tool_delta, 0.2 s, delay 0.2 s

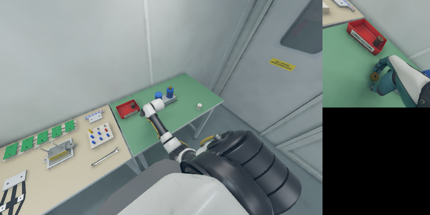R -100 683 494, 0 100 0, -62 0 78, 33, tips 15 23 124, 24 71 125, 7 71 125, -10 41 65, -22 40 59. Base. Head -34 50. Camera 701, 0 77 64, 100 0 0

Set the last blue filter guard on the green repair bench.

R497501473500500500536t500482500i500518500m500518500r500499501l500500500 B500500500
